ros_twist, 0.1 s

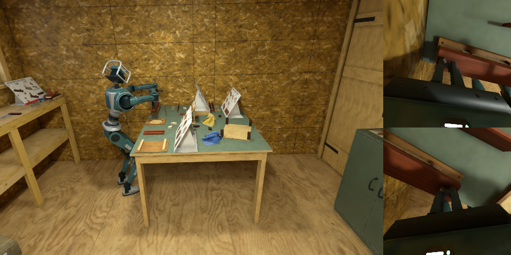R 439 116 93, 0 0 -100, 21 -98 0, 16. L 561 335 94, 0 0 -100, -44 -90 0, 17. Base. Camera -397 -2262 839, 46 80 -38, 86 -50 -2

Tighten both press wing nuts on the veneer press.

right_twist: {linear: {x: 0.000, y: 0.000, z: 0.000}, angular: {x: 0.03, y: 0.02, z: 0.01}}
right_gripper: {position: 0.045}
left_twist: {linear: {x: 0.000, y: 0.000, z: 0.000}, angular: {x: 0.00, y: 0.00, z: 0.00}}
left_gripper: {position: 0.046}
cmd_vel: {linear: {x: 0.000, y: 0.000}, angular: {z: 0.00}}
